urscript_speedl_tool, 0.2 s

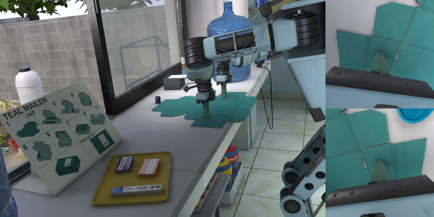R 281 508 1654, -1 100 0, 43 1 90, 0. L 146 508 1373, -1 100 0, 43 1 90, 0. Base. Camera 524, -4 31 95, 99 11 0

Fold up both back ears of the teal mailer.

speedl(in_tool([-0.009, -0.137, 0.006, 0.00, 0.00, 0.00]), a=5) # right
rq_move(255) # right
speedl(in_tool([-0.012, -0.138, 0.003, 0.00, 0.00, 0.00]), a=5) # left
rq_move(255) # left
set_base([0.000, 0.000, 0.00])
